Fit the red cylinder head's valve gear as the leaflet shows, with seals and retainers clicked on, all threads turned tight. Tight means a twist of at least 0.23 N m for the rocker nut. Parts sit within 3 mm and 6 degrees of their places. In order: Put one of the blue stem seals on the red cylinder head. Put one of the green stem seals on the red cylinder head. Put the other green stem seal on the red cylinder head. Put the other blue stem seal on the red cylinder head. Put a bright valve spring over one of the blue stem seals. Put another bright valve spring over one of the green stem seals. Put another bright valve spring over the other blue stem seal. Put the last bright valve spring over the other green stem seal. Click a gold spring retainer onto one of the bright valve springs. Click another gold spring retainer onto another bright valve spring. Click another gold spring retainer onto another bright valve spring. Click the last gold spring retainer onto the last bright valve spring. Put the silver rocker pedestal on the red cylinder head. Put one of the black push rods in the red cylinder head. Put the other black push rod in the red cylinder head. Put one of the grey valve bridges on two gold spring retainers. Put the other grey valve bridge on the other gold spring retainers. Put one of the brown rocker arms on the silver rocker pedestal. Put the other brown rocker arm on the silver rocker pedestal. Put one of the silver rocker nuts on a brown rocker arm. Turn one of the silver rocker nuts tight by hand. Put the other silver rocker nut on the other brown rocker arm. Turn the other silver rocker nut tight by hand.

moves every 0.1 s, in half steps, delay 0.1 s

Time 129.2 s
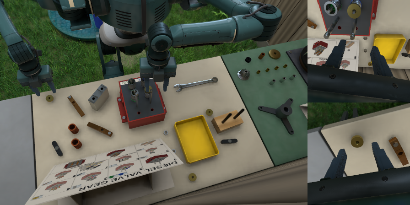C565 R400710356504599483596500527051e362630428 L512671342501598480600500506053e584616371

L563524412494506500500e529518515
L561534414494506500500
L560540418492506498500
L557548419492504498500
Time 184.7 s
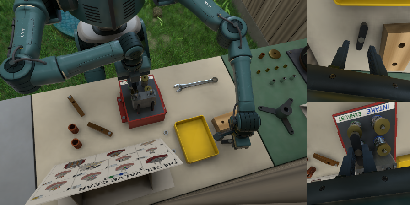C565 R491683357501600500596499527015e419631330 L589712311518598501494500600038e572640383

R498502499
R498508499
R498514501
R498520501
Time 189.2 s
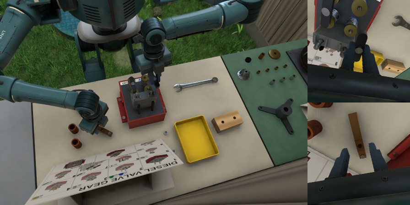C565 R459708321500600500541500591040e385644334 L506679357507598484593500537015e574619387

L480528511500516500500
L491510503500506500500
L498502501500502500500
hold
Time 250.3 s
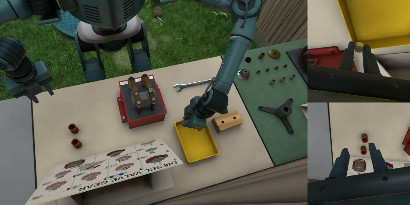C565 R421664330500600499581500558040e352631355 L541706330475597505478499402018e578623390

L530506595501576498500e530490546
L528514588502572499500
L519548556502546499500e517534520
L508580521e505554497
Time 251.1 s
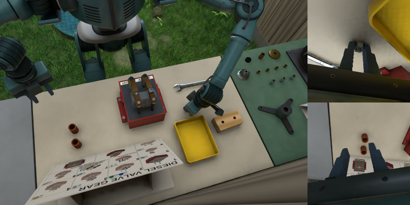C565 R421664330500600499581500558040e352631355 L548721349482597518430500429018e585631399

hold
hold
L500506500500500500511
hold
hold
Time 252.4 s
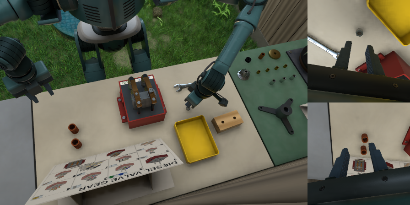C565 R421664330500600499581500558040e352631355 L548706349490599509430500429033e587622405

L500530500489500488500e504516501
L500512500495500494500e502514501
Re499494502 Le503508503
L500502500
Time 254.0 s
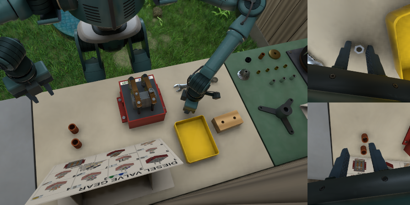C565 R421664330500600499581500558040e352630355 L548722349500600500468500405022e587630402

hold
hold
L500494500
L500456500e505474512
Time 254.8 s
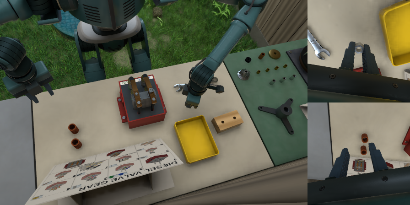C565 R421664330500600499581500558040e352630355 L546707349500600500471500404016e588623405

L442410491500470500500
L434414491502470501500
L428418491502470501500
L422424489500468500500
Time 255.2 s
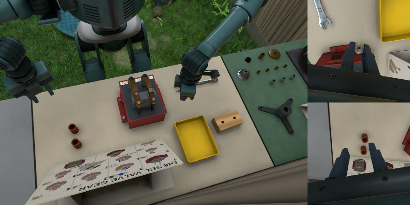C565 R421664330500600499581500558040e352630355 L535688347500600500492500400016e584613402

L418432488499466502500
L414444487499464502500e446456457
L410458486501464502500e438458455
L410478488500462500500e436468454
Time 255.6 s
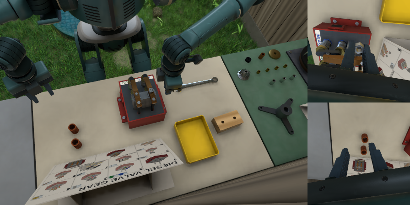C565 R421664330500600499581500558040e352630355 L516672345500600500520500402016e571602391

L412494488500464500500e432468457
L419508491501468502500e402422477
L432516490499470502500e375392498
L455512491498476499500e395416508
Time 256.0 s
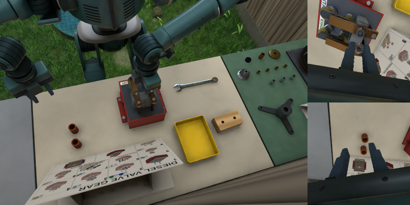C565 R421664330500600499581500558040e352630355 L498672343500600501544501410016e550587386

L477506493498486501500e439460507
L493502496e478486504
hold
L500500500500500500500
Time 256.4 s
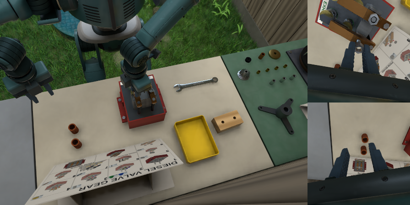C565 R421664330500600499581500558040e352630355 L493673341500600500552500415016e542582387

hold
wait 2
L499508502
L499516504
L499522504e489500495
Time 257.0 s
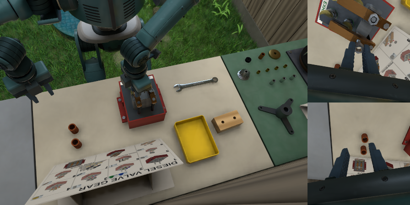C565 R421664330500600499581500558040e352630355 L493674342500600500552500415016e542582386

L499522502e487500494
L500514500
hold
hold
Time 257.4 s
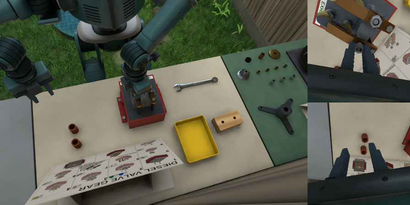C565 R421664330500600499581500558040e352630355 L493677342500600499552500415016e540582385

L499506502500544500500
L499506502500588500500
L500506500500606500500
L502506501501608498500
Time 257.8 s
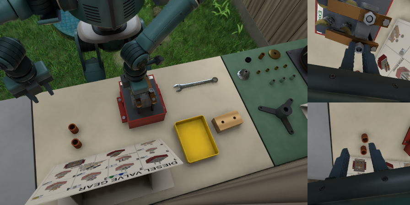C565 R421664330500600499581500558040e352630355 L493677342500600499524500403016e543585384

L502506499501608498500
L502506499500608500500
L503504497500608500500
L501504496500608500500
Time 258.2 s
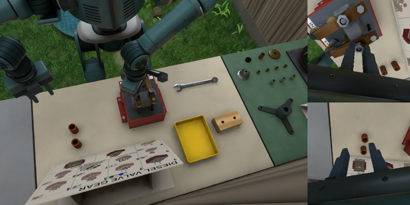C565 R421664330500600499581500558040e352630355 L493677342500600500449500414016e549591382

L501504496498608499500
L502504494498608499500e513526491
L502504494500608500500
L500504494498608499500
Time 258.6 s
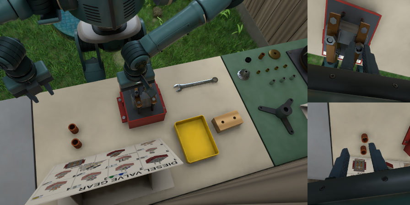C565 R421664330500600499581500558040e352630355 L493677342500600501403500476016e553597380

L500504494498608499500
L500504494500608500500e509526492
L498504493500610500500
L497504495499608502500
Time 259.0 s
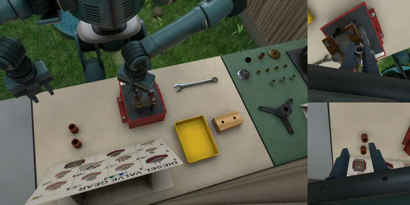C565 R421664330500600499581500558040e352630355 L493677342501600501420500559016e556604378

L497502495499608502500e507520496
L495502494499608502500
L495502496499610502500
L495502496499610502500
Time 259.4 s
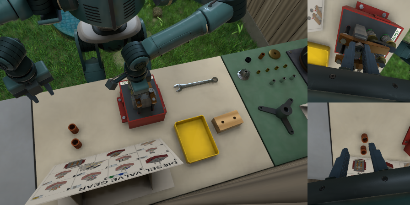C565 R421664330500600499581500558040e352630355 L493677342501600501476500597016e558607378

L495500496499608502500e505514497
L494500498499608502500
L496500499499608502500
L496500501499610502500
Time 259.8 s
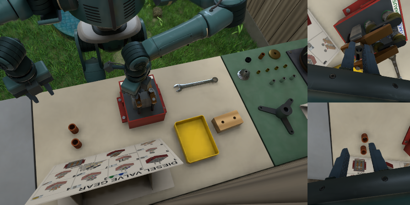C565 R421664330500600499581500558040e352630355 L493677342501600500551499586016e559611377

L496498501500610500500
L498498501500608500500e501514496
L498498501502608501500
L498498501502608501500
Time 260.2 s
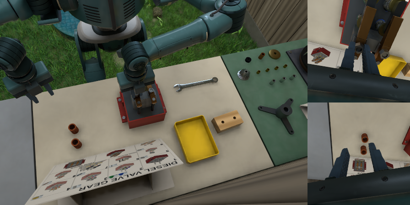C565 R421664330500600499581500558040e352630355 L493677342501600499597500524016e560615376

L499496502500608500500e502512499
L499496502500602500500
L501496502502566501500
hold
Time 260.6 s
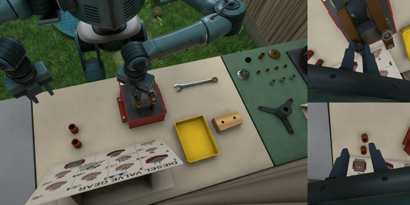C565 R421664330500600499581500558040e352630355 L493677342500600499586500450016e560618376

L501496502500504500500
hold
hold
L501496502500500500511
hold
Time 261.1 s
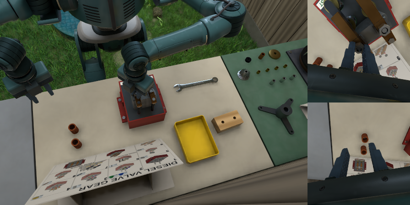C565 R421664330500600499581500558040e352630355 L493677342500600499580500440016e560618376

hold
hold
L501500498500492500500
L501500498500456500500
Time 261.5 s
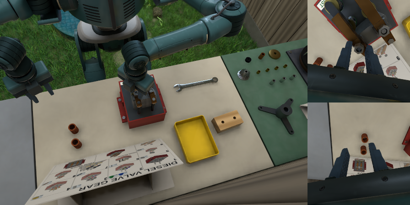C565 R421664330500600499581500558040e352630355 L493677342500600499580500440027e560618376

L500500500500414500500e496486501
L500500500500394500500
L500500500500390500500
L500500500500390500500e497482503
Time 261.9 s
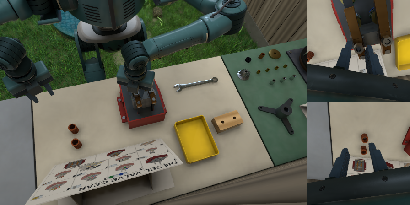C565 R421664330500600499581500558040e352630355 L493677342500600500600500498027e560615376

L500500500500390500500
L500500500499390502500
L500502500499390502500
L500502500500392500500e496478505
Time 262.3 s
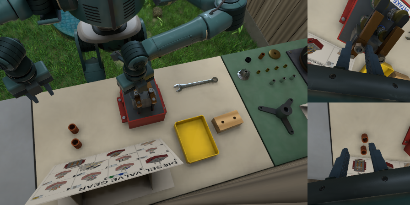C565 R421664330500600499581500558040e352630355 L493677342500600500578500563027e559613377

L500500500500390500500
L500498500500390500500
L500500500499390502500
L500500500500390500500
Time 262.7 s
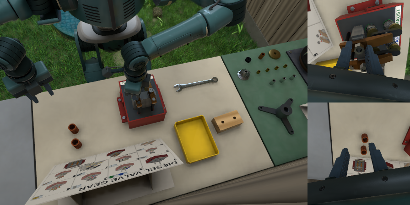C565 R421664330500600499581500558040e352630355 L493677342500600500508500600027e558609377

L500500500500390500500e490474505
L498500499500392500500
L500500500500392500500
L500500500500390500500
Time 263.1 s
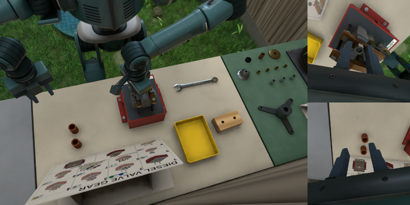C565 R421664330500600499581500558040e352630355 L493677342500600500434500575027e556604378

L500500500499390502500
L500500500500390500500e488472507
L500500500500390500500
L498500499500390500500
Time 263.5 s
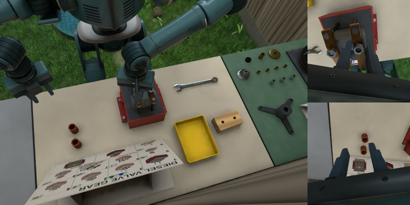C565 R421664330500600499581500558040e352630355 L493677342500600500400500504027e555600380

L500502500500392500500
L500500500500392500500e481470509
L499500502500390500500
L498500499500390500500
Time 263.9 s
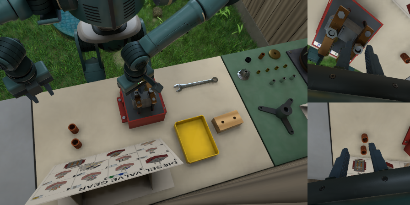C565 R421664330500600499581500558040e352630355 L493678342500600500428500431027e551594381

L498500499500398500500
L501500498500436500500
L502500501500476500500
hold
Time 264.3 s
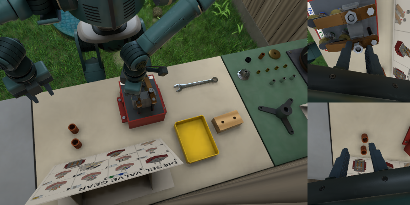C565 R421664330500600499581500558040e352630355 L493678342500600500487500401027e547589383

L500500500500500500481
hold
hold
hold
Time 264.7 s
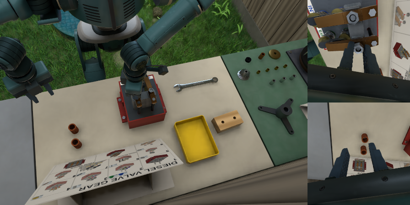C565 R421664330500600499581500558040e352630355 L493678342500600500489500401017e547588383

hold
hold
L499500498499546502500
L501500498499590502500
L501500498500608500500
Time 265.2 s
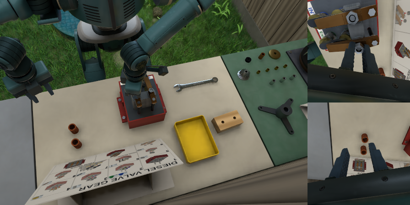C565 R421664330500600499581500558040e352630355 L493678342500600500477500403016e548590382

L501500498500612500500e519526493
L499500496499612502500
L499500496500612500500
L499500496500612500500
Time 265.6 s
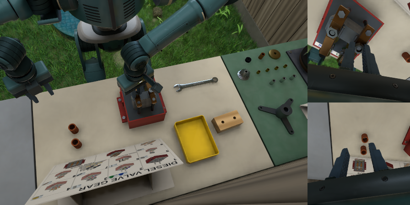C565 R421664330500600499581500558040e352630355 L493678342500600501409500458016e553597380

L499500496499610502500
L499500496499610502500
L499500496499612502500e510522495
L499500496499612502500
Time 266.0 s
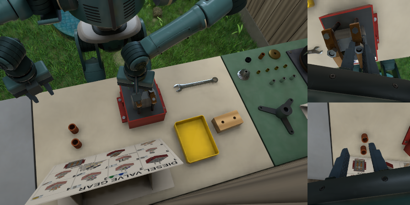C565 R421664330500600499581500558040e352630355 L493678342500600501407500536016e556603379

L497500495499612502500
L497500495499610502500
L497500497499612502500e507520496
L497500497499612502500
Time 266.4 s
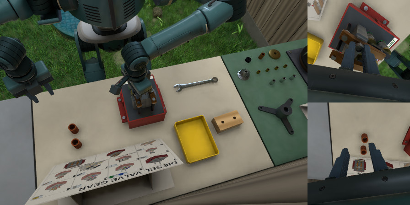C565 R421664330500600499581500558040e352630355 L493678342501600501452500588016e557606378

L497500497499612502500
L497500497499610502500
L497500497499612502500e505516497
L498502499500612500500
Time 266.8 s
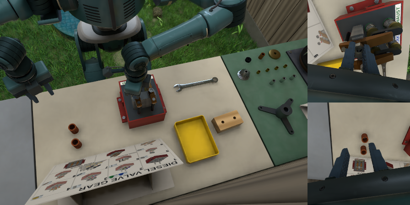C565 R421664330500600499581500558040e352630355 L493678342501600500531500595016e559611377

L498502499500612500500
L498502499500610500500
L498502499500612500500
L498502499500612500500e504510499
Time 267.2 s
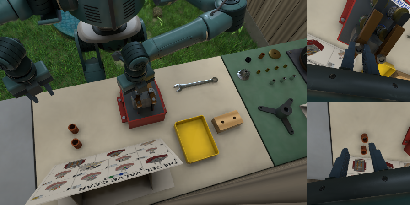C565 R421664330500600499581500558040e352630355 L493678342500600500590500544016e560614376

L500502500500612500500
L500502500500610500500
L500502500500606500500
L500502500500582500500
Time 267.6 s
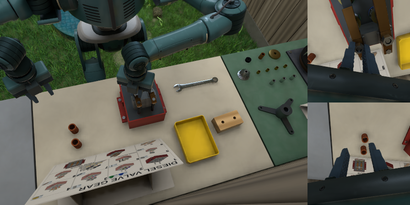C565 R421664330500600499581500558040e352630355 L493678342500600499589500455016e560618376

L502502501500556500500
L502502501501544498500
L502502501501542498500
L502502501501542498500e500548492
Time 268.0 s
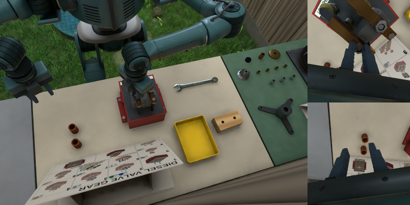C565 R421664330500600499581500558040e352630355 L493678342500600500566500425016e561619376

L502502499500528500500e502562492
L504502499500510500500
hold
hold
